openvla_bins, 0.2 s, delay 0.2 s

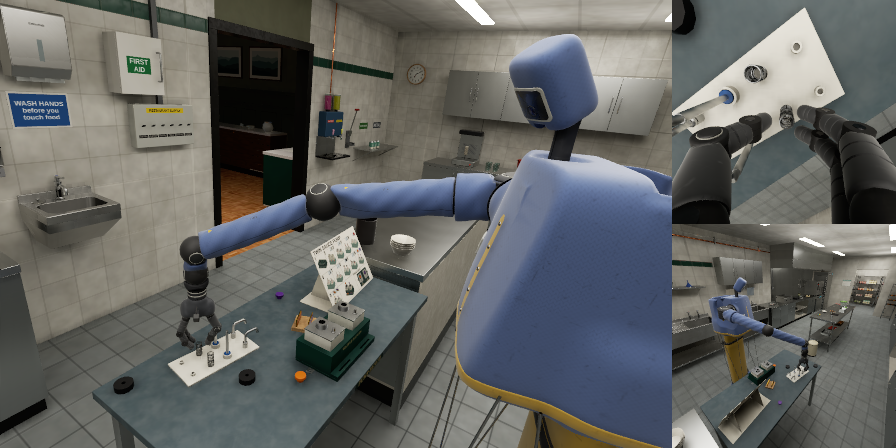R -475 406 1283, -8 94 34, -97 0 -23, 31, tips 0 -28 177, 15 26 178, -15 26 178. Base. Camera 921, 8 -94 -34

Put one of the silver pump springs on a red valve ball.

128 128 128 128 128 128 52 128 128 128 128 128 128 128 128 128 128 128 128
